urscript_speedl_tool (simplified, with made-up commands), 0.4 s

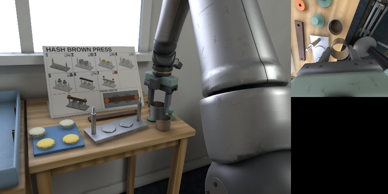R 70 306 713, 0 100 0, 77 0 -64, 58. Base. Camera 421, 3 36 93, 100 -8 0

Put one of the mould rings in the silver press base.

speedl(in_tool([-0.122, -0.175, 0.041, 0.00, -0.01, 0.39]), a=5)
rq_move(143)
set_base([0.000, 0.000, 0.000])
